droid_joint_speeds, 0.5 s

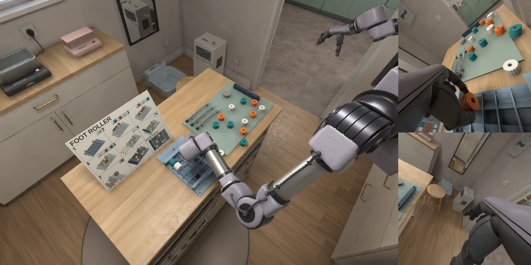R joints -30 114 127 40 -33 81, 487 -386 1201, 0 0 -100, 100 0 0, 96, tips 15 -12 123, 26 105 124, 5 106 125, -16 106 122, -40 102 103. L joints -6 39 97 63 -54 -51, 449 421 933, 15 6 -99, -71 70 -7, 18, tips 15 -23 124, 22 -68 125, 5 -45 63, -12 -43 55, -28 -40 51. Torso joints 781. Base. Camera -32 679 1837, 50 -29 -81, -50 -86 0

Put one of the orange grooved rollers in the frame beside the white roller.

[0.00, 0.00, 0.00, 0.00, 0.00, 0.00, 0.00, 0.000, 0.000, 0.000, 0.000, 0.000, 0.000, 0.000, 0.000, 0.000, 0.000, 0.000, 0.000, 0.000, 0.000, 0.000, -0.18, 0.43, -0.30, 0.91, 0.13, -1.24, 0.97, 0.000, -0.002, 0.000, 0.000, 0.000, 0.000, 0.000, 0.000, 0.000, 0.000, 0.000, 0.000, 0.000, 0.000, 0.000, 0.000, 0.000, 0.000, 0.000]
